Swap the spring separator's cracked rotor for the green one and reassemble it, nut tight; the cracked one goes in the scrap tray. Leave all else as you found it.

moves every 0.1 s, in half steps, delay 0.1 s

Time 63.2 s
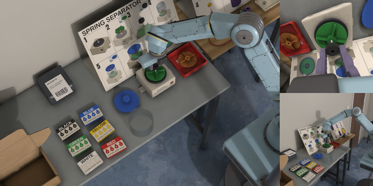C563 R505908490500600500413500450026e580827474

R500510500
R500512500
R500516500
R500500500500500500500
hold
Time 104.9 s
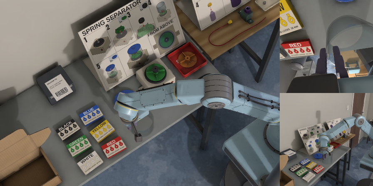C563 R477922428500600500582500557014e551836421

hold
R500500500500500500500
hold
hold
hold
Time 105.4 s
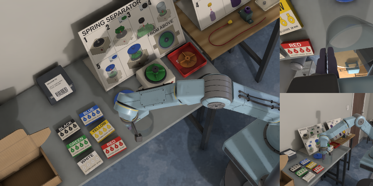C563 R477922428500600500582500557003e551836421

hold
hold
R501476506
R504450515
R513428540
R518420563
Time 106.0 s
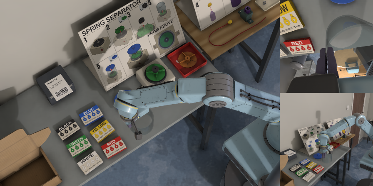C563 R478915430500600500582500557002e554832423

R524420581
R527426588
R528434596
R530442600
R530452603
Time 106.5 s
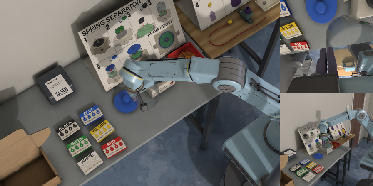C563 R485896453500600500582500557002e563825435

R530462603
R530486600
R525510586
R517542558
R508566526
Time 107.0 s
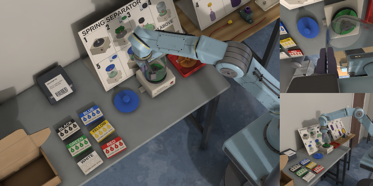C563 R493892479500600499582501557002e565825446

R501562506
R502544501
R501520498
hold
hold
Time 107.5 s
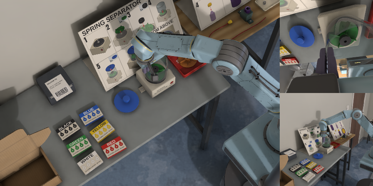C563 R493903480500600499582500557002e563827447

hold
R500500503
hold
R501502506
R500504503
R499508502
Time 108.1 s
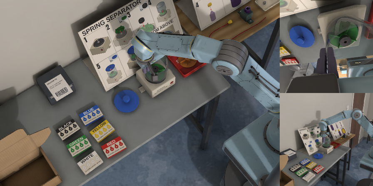C563 R493904481500600499582500557002e563827447

R500508500e496502492
R500508500
R501508498502500501500
R500512500
R500500500500500500500
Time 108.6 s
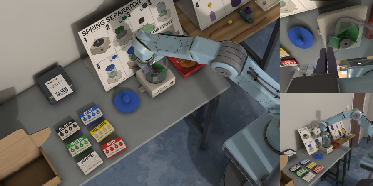C563 R493905481500600500582500557002e562828446

hold
hold
hold
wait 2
R500500503
R500500503502502501500
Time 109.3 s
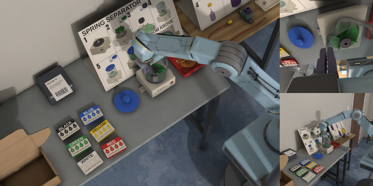C563 R493905481500600500582500557002e562828446

hold
R500504500
R500508500
R500510500
R500500500
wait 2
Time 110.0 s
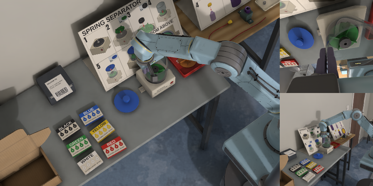C563 R493905481500600500582500557002e562828446

hold
hold
hold
hold
R500502500
R500504500499500502500
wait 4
R499506502
R500504500
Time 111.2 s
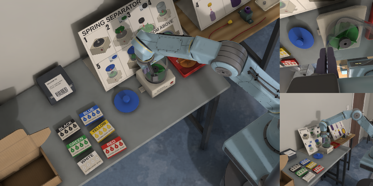C563 R493905481500600500582500557002e562828446

R503504500
R500504500
hold
R496504502
hold
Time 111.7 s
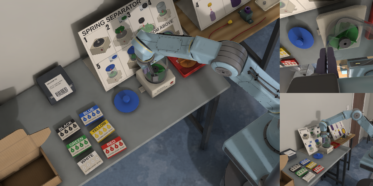C563 R493905481500600500582500557002e562828446

hold
R500504500
R500506497
R498504499
hold
R497504500
R496504502
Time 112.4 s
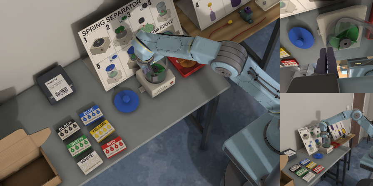C563 R493905481500600500582500557002e562828446

hold
R499506504
hold
R501504506
R504504505
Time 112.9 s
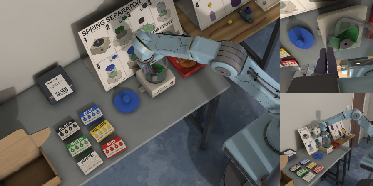C563 R493905481500600499583501557002e562828447

hold
R503506502
R503506500
R504504498502498501500
R502504497
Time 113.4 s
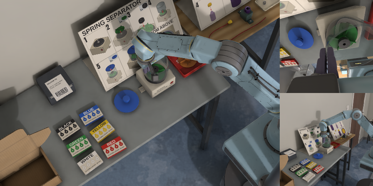C563 R494905481500600500582500557002e563827446

R499504494
hold
R495506496
R495504496
hold
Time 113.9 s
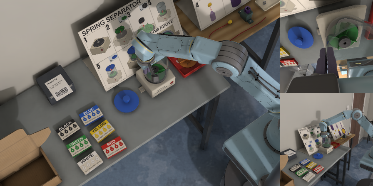C563 R494905481500600500582500557002e563827446

R496504499
R494504501
hold
R496504502
R499502504
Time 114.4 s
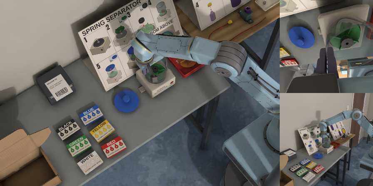C563 R493906480500600499582500557002e562828446

R500502503502500501500
R500504503
R500504503502502501500
R500504503500502500500
R500504500
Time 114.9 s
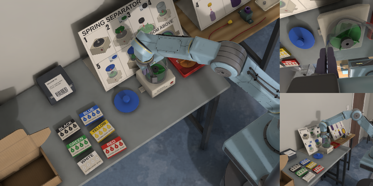C563 R493906480500600499583501556002e562828446

R500502500498500499500
R500504500
R500504500499502502500
R500506500
R500506500
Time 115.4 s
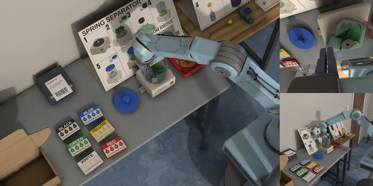C563 R493907480499600499583501555002e562828446

R500508500500500500500
hold
R500506500500500500500
R500504500500500500500
R502504501503500500500
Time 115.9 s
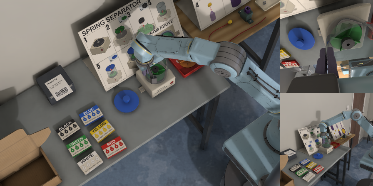C563 R493907480500600500583500555002e562828446

R502504501
R500506500503500500500
R500500500500500500500
hold
hold
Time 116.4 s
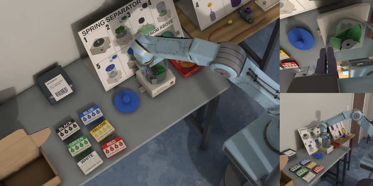C563 R493907480500600501583499555002e562828445

hold
hold
R500500500500500500514
R498496499499500502500
R495478496
R489458492500498500529
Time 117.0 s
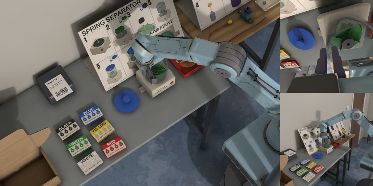C563 R492905480500600500583500555020e562828445

R474450481
R458456466
R437480448
R422508434498498499500
R421546436
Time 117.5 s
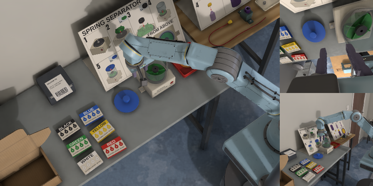C563 R479898469500600500583499556040e555834441

R434574445499498502500
R456590462
R472592477
R487576490
R495552496
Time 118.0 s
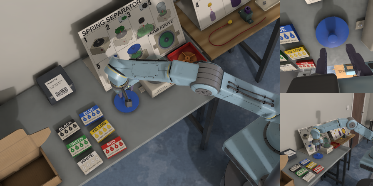C563 R468919460500600500582500557040e544848438

R500522500
hold
hold
hold
R501520498
R503540500
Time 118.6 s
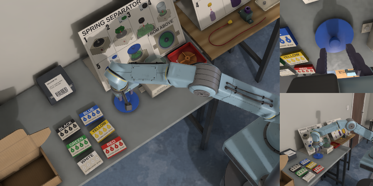C563 R468922460499600500582500557040e544849438

R503542500
R503532502500500500494
R505516504
R508506506
hold
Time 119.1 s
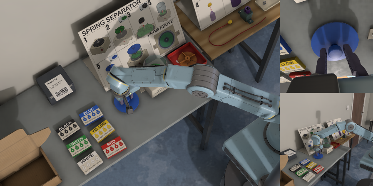C563 R469930460500600500582500557034e543850439

hold
hold
R500500500500500500466
hold
hold
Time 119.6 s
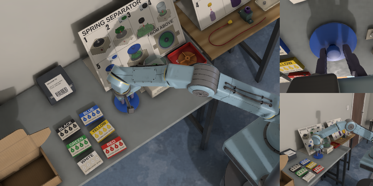C563 R470930460500600500582500557027e543850439

hold
hold
hold
hold
hold
R502472501
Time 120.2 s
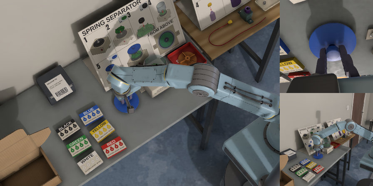C563 R470930460500600500582500557026e543850439

R502440501501500498500
R505406504
R510394507
R518382516
R529382524
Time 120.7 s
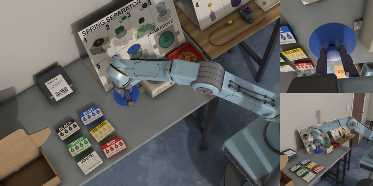C563 R471909462500600500582500557026e549841439

R544396538
R560410550
R576448562
R586482572
R583516570
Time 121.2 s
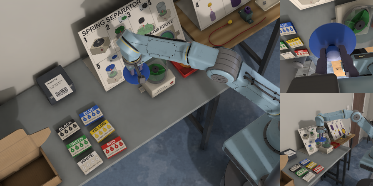C563 R487888474500600500582500557026e563826444

R571538558
R548544539
R524534521
R510518507
hold
